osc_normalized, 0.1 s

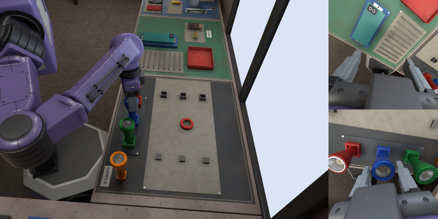R 337 -322 123, 0 0 -100, -8 -100 0, 56. L 581 82 230, 0 0 -100, 0 -100 0, 94. Base. Camera 224 -873 722, 26 60 -75, 94 -35 4

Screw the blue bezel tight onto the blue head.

[0.000, 0.000, 0.000, 0.000, 0.000, 0.000, -0.19, 0.000, 0.000, 0.000, 0.000, 0.000, 0.000, -1.00, 0.000, 0.000, 0.000]
